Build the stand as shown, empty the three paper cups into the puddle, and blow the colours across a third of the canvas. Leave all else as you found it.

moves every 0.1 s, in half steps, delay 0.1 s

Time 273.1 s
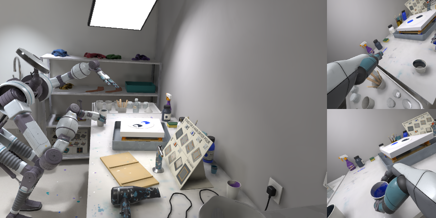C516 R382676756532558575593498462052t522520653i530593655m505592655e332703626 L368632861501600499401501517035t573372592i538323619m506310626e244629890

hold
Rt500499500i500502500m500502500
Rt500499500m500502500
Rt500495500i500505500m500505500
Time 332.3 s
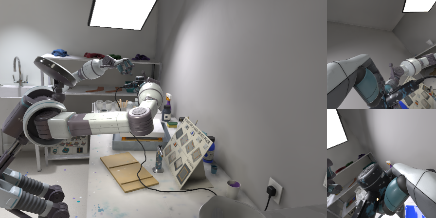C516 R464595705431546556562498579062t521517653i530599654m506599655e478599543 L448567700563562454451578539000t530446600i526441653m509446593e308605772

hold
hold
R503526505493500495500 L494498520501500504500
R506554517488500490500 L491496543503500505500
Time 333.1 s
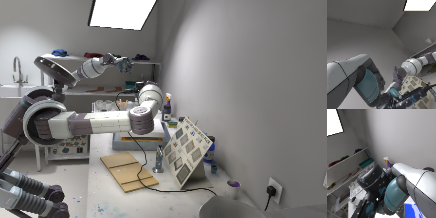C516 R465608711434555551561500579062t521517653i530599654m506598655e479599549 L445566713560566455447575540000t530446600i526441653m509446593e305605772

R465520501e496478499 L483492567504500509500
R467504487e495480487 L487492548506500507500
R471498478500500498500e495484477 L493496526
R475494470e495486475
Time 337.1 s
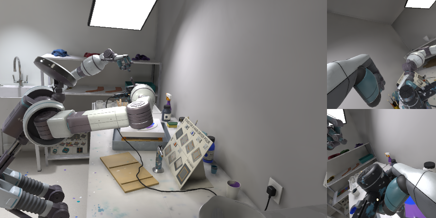C516 R450614703436560549561500579062t520516653i529598654m506598655e476591541 L441564730555572457442569543000t530446600i526441653m509446593e304604771

R510498469
R515498472
R518498478
R521498481
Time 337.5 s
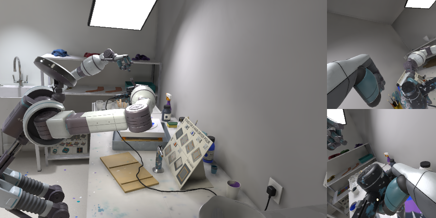C516 R452614698437560549561500579062t520516653i529598654m506598655e476593536 L441564730555572457442569543000t530446600i526441653m509446593e304604771

R526498486
R529498490e500508490
R530496496e502508498
R531496502e503506504 Le500506500
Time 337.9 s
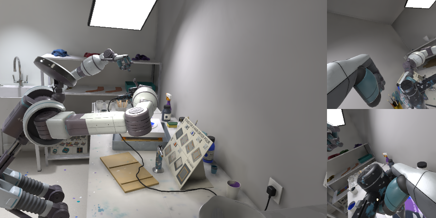C516 R457614695436560548561501579062t520516653i529598654m506598655e476596533 L441564730555572457442569543000t530446600i526441653m509446593e303604771

R532500508e504510509
R533500511e505510513
R532496516e504502520
R528496519
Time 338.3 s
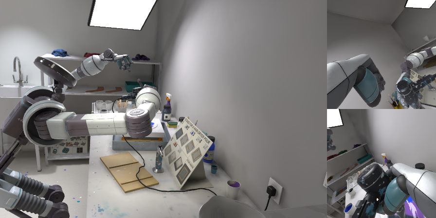C516 R465614696436560548561501580062t520516653i529598654m506598655e477599536 L441564730555572457442569543000t530446600i526441653m509446593e304605771

R527498523
R524496526
R513500516
R505498505
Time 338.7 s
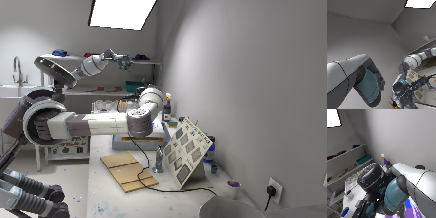C516 R470614701436560548561501580062t520517653i529599654m506598655e478600541 L441564730555572457442569543000t530446600i526441653m509446593e304605771

hold
hold
hold
hold
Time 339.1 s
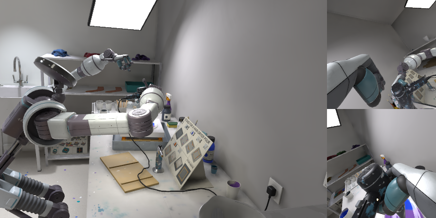C516 R470614701436560548561501579062t520516653i529598654m506598655e478600541 L441564730555572457442569543000t530446600i526441653m509446593e304605771

hold
R500498500
R500498500
hold
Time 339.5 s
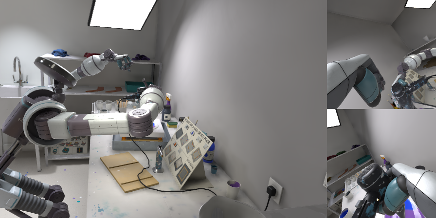C516 R470614701436560548561501579062t520516653i529598654m506598655e478600541 L441564730555572457442569543000t530446600i526441653m509446593e304605772

hold
R509498512
R517498523
R519498531500500500500e504500528
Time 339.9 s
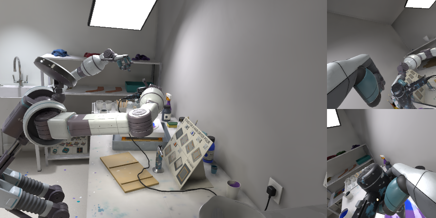C516 R472614703436560548561501579062t520516653i529598654m506598655e479601544 L441564729555572457442569543000t530446600i526441653m509446593e304605771

R517498531e503494532
R510498531
R506496529
R500500531
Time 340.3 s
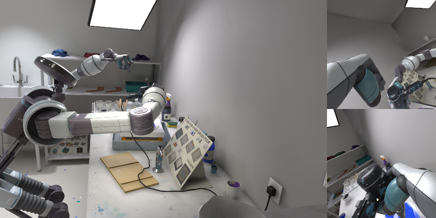C516 R475614709436560548560500580062t520516653i529598654m506598655e479600549 L441564730555572457442569543000t530446600i526441653m509446593e304604771

R496496529
R492496528
R489496525
R484496522
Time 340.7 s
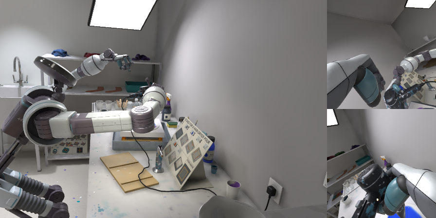C516 R474614716436560548561500580062t520516653i529598654m506598655e480600557 L441565730555572457442569543000t530446600i526441653m509446593e304604771

R480498521e498482519
R477498517
R476498513
R474496512
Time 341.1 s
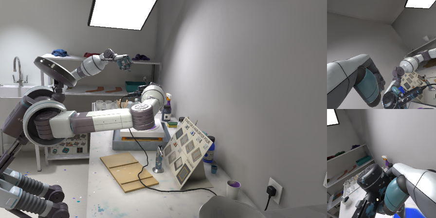C516 R470614721436560548561500580062t520516653i529598654m506598655e479598560 L441565730555572457442569543000t530446600i526441653m509446593e304605771

R471496508
R470498502
R469498498
R470498494
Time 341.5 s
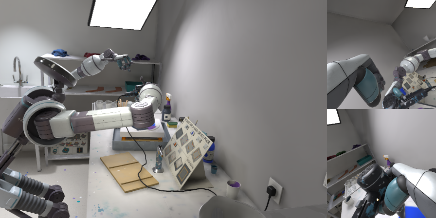C516 R463614722436560548561500579062t520516653i529598654m506598655e479595560 L441564730555572457442569543000t530446600i526441653m509446593e304605771

R469496490e495478487
R470496486
R470496484
R472498481
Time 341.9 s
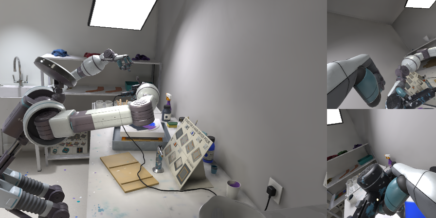C516 R458614720436560549561500579062t520516653i529598654m506598655e478592558 L441565730555572457442569543000t530446600i526441653m509446593e304605771

R475498477
R476498474
R478498472e495484475
R480498472
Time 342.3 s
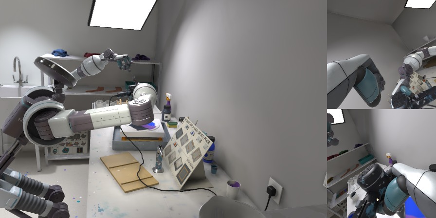C516 R452614716437560549561500579062t520516653i529598654m506598655e478590554 L441564730555572457442569543000t530446600i526441653m509446593e304605772

R481496469
R485498466
R488498464
R490498463
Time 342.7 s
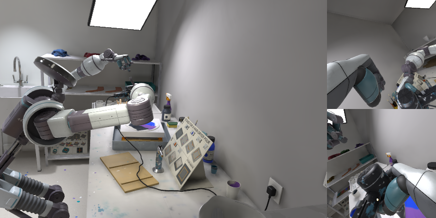C516 R448614708437560549561500579062t520516653i529598654m506598655e476588546 L441565730555572457442569543000t530446600i526441653m509446593e304605771

R494496462
R498496464e495500464
R500498463e493498467
R503498465
